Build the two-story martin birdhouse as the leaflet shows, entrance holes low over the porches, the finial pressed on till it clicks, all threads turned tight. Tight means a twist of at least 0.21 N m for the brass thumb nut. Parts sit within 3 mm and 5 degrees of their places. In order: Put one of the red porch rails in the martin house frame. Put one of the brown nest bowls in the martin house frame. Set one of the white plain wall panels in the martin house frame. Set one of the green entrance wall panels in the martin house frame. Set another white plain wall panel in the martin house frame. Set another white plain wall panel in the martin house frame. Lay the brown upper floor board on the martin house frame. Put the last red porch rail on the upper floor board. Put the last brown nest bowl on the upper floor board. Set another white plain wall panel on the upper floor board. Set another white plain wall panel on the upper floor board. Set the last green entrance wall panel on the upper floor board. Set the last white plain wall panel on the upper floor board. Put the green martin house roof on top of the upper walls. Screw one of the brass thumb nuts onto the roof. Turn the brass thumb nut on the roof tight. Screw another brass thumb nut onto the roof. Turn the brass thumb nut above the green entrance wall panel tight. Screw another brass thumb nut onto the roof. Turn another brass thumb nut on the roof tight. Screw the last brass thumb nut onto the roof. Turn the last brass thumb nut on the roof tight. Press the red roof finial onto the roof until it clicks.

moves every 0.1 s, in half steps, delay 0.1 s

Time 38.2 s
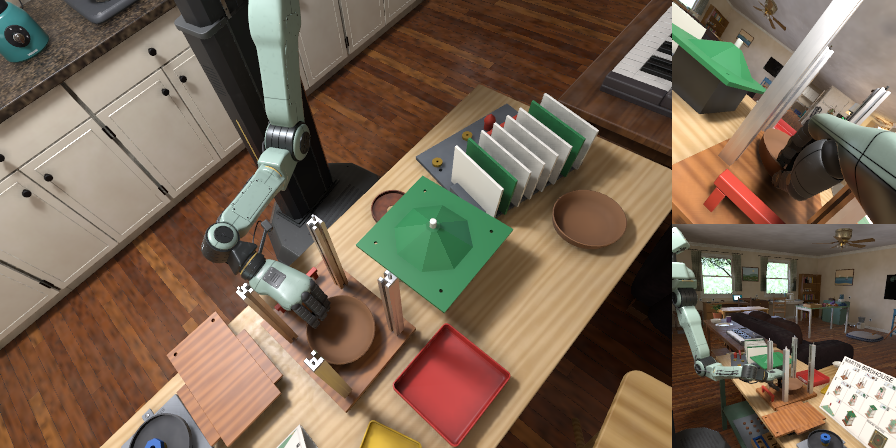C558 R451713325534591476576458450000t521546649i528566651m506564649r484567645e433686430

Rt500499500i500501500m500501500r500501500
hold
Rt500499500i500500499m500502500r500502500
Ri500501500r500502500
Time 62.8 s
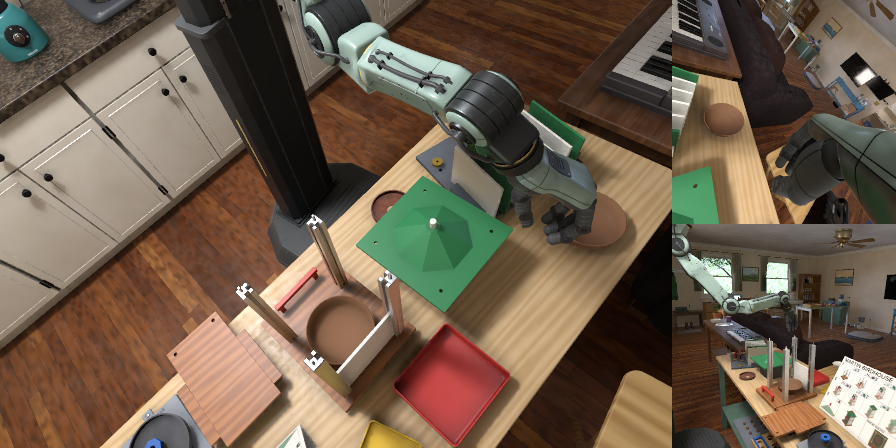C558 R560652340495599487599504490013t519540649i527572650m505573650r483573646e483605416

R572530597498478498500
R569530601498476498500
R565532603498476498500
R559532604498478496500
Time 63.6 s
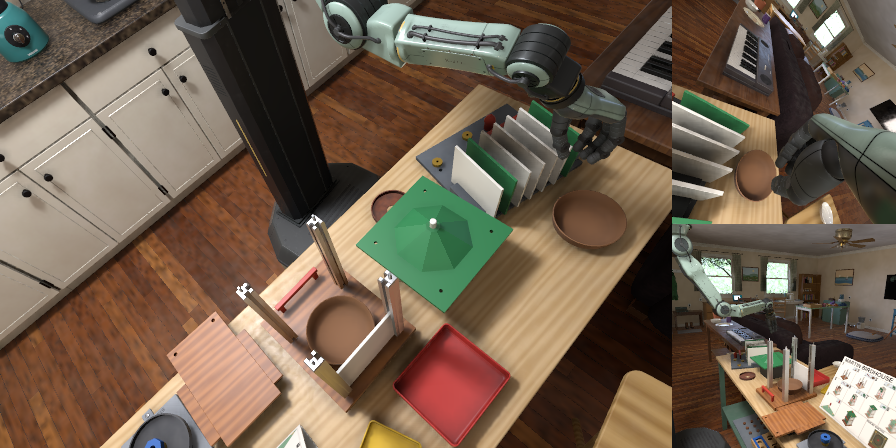C558 R587666386503598482597502525013t519540649i527572650m505573650r483573646e489612435

R533542613498478496500
R527542613498478496500
R521540605500478496500
R512538588500482498500
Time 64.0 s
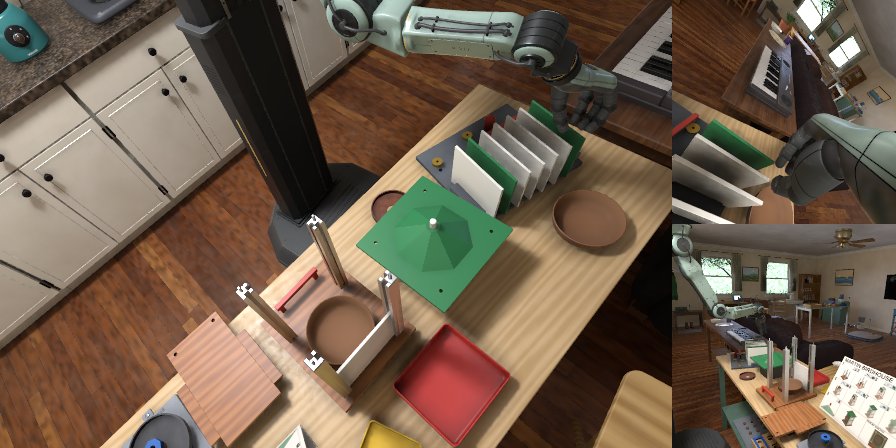C558 R595675411508598481591501541013t519540649i527572650m505573650r483573646e488615445

R507530566500486498500
R504520544502490498500
R501510524
R500504508
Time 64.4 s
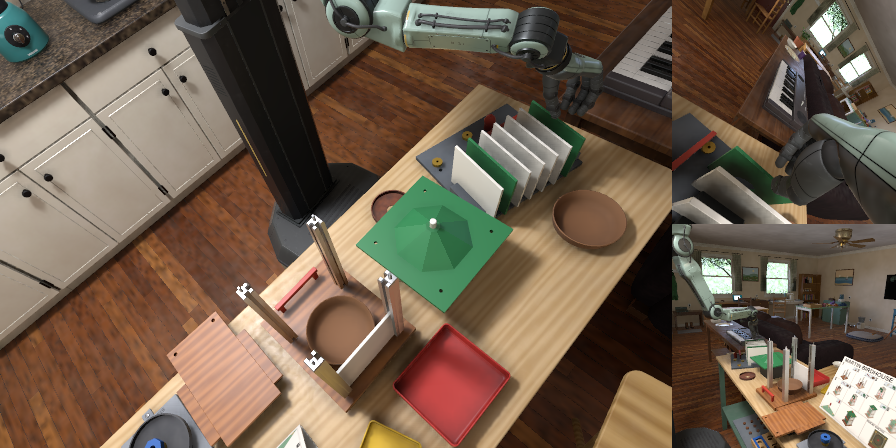C558 R596681424510598482587500550013t519540649i527572650m505573650r483573646e487616448

hold
hold
hold
hold
hold
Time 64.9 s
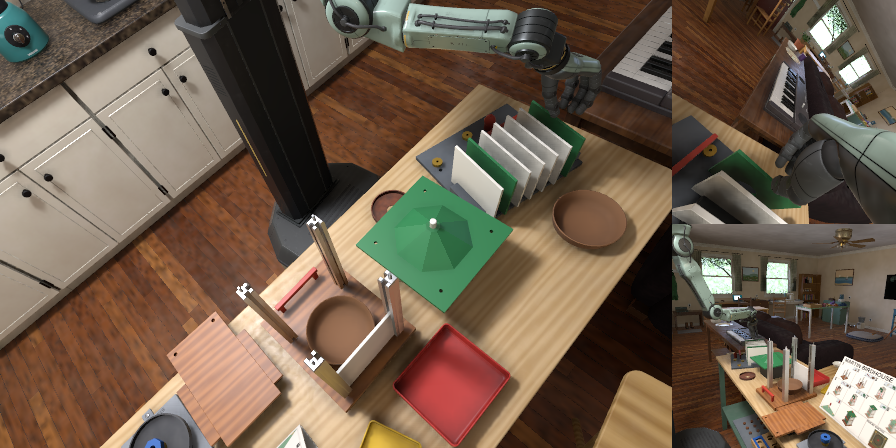C558 R596681424511598483587499550013t519540649i527572650m505573650r483573646e487616448

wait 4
R498510500
R496524500500498498500
R498536502
R500540502
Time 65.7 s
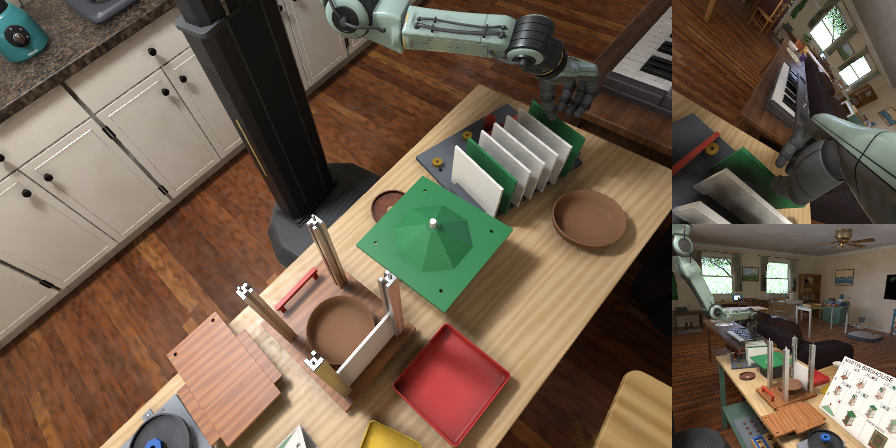C558 R596686424512598483586499550013t519540649i527572650m505573650r483573646e487616448

R502534502
R502526502
hold
R498504500
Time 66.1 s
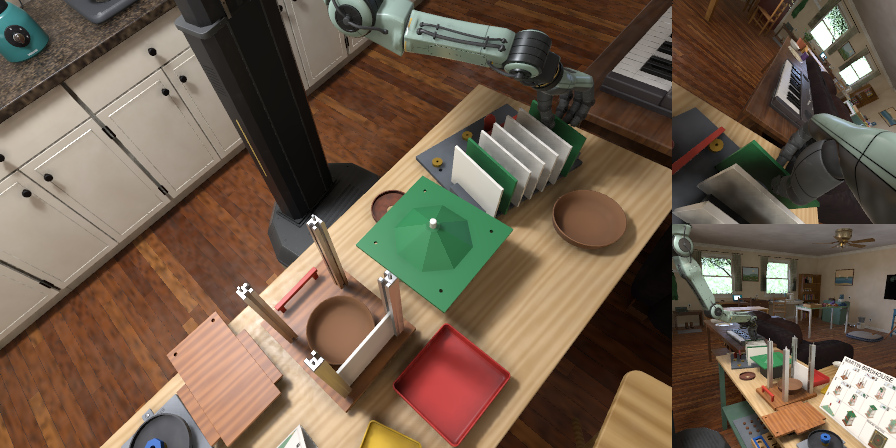C558 R596691425512598483586499551013t519540649i527572650m505573650r483573646e489615448

hold
hold
Rt501509499i500495500m501493499r500495500
hold
